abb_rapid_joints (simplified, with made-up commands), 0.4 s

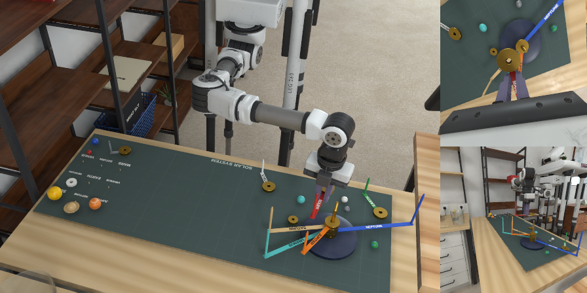R joints 7 100 -85 85 -80 96 -90, 700 333 205, -1 -1 -100, 21 98 -1, 11. Torso joints 641. Base. Camera 1542 305 1086, -72 -21 -66, -29 96 0
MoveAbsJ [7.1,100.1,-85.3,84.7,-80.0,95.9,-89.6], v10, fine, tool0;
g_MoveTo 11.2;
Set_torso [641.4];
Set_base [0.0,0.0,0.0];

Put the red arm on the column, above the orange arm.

MoveAbsJ [-1.0,99.3,-86.1,76.0,-82.2,96.3,-113.2], v150, fine, tool0;
g_MoveTo 0.2;
Set_base [0.0,0.1,0.0];
